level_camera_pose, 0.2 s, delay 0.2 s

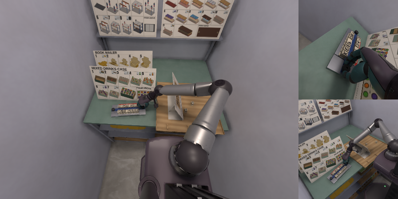R -49 796 434, -4 100 0, -100 -4 -4, 19, tips 15 30 124, 24 63 125, 5 64 125, -10 40 64, -21 39 57. Base. Head 3 57. Camera 841, 0 84 54, 100 0 0
R488699358496600500400496496019t500500500i500500500m500500500r500500500l500500500 B500500500 E500500

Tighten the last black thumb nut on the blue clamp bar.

R487699358496600500407497535003t503526490i498486495m500486494r500500495l501501497
